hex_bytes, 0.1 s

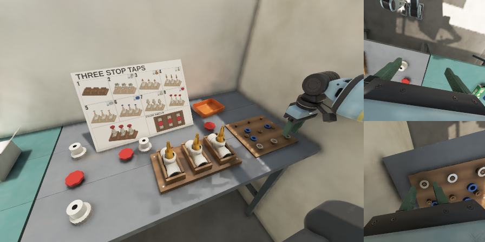R 442 402 438, 0 100 0, -93 0 -37, 42. L -321 254 13, 0 100 0, -93 0 -37, 110. Base. Camera 1249, 0 62 78, 100 0 0

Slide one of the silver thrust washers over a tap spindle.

8028008428008008009E9800800800800800800000800800800
